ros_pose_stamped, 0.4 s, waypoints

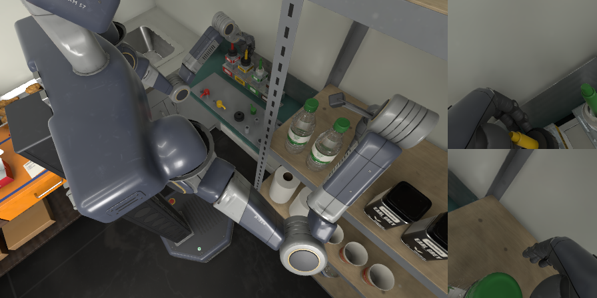R 494 -355 1230, 0 0 -100, 94 34 -1, 96, tips 15 -12 123, 21 106 124, 4 106 125, -13 107 122, -28 104 102. L 602 257 1045, 2 1 -100, -98 -20 -2, 0, tips 8 -55 117, 23 -59 123, 5 -60 126, -9 -40 58, -21 -39 53. Base. Camera 59 -432 1744, 23 43 -87, 82 -57 -7
right_pose: {position: {x: 0.4939, y: -0.3546, z: 1.2302}, orientation: {x: -0.576, y: -0.817, z: 0.002, w: 0.001}}
right_gripper: {position: 0.0960}
right_thumb: {thumb_x: 0.0149, thumb_y: -0.0120, thumb_z: 0.1231}
right_index: {index_x: 0.0211, index_y: 0.1056, index_z: 0.1242}
right_middle: {middle_x: 0.0039, middle_y: 0.1063, middle_z: 0.1253}
right_ring: {ring_x: -0.0125, ring_y: 0.1067, ring_z: 0.1216}
right_little: {little_x: -0.0281, little_y: 0.1044, little_z: 0.1022}
left_pose: {position: {x: 0.6024, y: 0.2566, z: 1.0452}, orientation: {x: -0.774, y: 0.633, z: -0.004, w: 0.009}}
left_gripper: {position: 0.0000}
left_thumb: {thumb_x: 0.0078, thumb_y: -0.0551, thumb_z: 0.1175}
left_index: {index_x: 0.0233, index_y: -0.0590, index_z: 0.1234}
left_middle: {middle_x: 0.0048, middle_y: -0.0603, middle_z: 0.1256}
left_ring: {ring_x: -0.0094, ring_y: -0.0403, ring_z: 0.0584}
left_little: {little_x: -0.0208, little_y: -0.0391, little_z: 0.0533}
base: {forward: 0.0000, left: 0.0000, turn_left: 0.000}

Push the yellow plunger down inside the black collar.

right_pose: {position: {x: 0.4934, y: -0.3556, z: 1.2301}, orientation: {x: -0.576, y: -0.818, z: 0.002, w: 0.001}}
left_pose: {position: {x: 0.6018, y: 0.2567, z: 1.0455}, orientation: {x: -0.774, y: 0.633, z: -0.003, w: 0.009}}
left_thumb: {thumb_x: 0.0175, thumb_y: -0.0699, thumb_z: 0.1092}
left_index: {index_x: 0.0219, index_y: -0.0499, index_z: 0.1200}
left_middle: {middle_x: 0.0049, middle_y: -0.0432, middle_z: 0.1165}
left_ring: {ring_x: -0.0104, ring_y: -0.0414, ring_z: 0.0573}
left_little: {little_x: -0.0208, little_y: -0.0400, little_z: 0.0523}
